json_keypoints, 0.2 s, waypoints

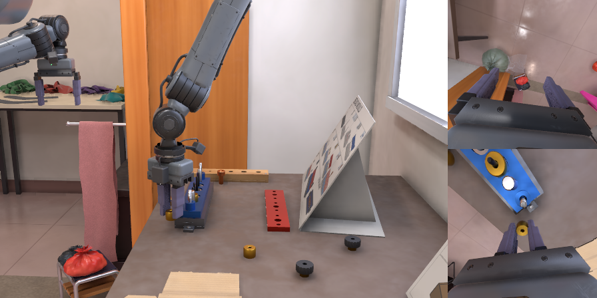R 64 -417 55, 0 0 -100, -58 -81 0, 25. L 457 -75 249, 0 0 -100, 0 100 0, 94. Base. Camera -973 -479 466, 97 -5 -25, -5 -100 0
{"right": {"points": [63.7, -417.1, 174.5, 77.0, -398.5, 54.6, 50.9, -435.1, 54.5]}, "left": {"points": [457.0, -75.3, 368.8, 457.0, -18.3, 248.8, 457.0, -132.3, 248.8]}, "base": [0.0, 0.0, 0.000]}

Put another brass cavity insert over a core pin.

{"right": {"points": [93.3, -429.0, 238.1, 98.4, -420.1, 118.2, 88.7, -437.6, 118.1]}, "left": {"points": [456.8, -75.6, 369.0, 456.8, -18.6, 248.9, 456.8, -132.6, 249.0]}, "base": [0.1, 0.0, 0.000]}
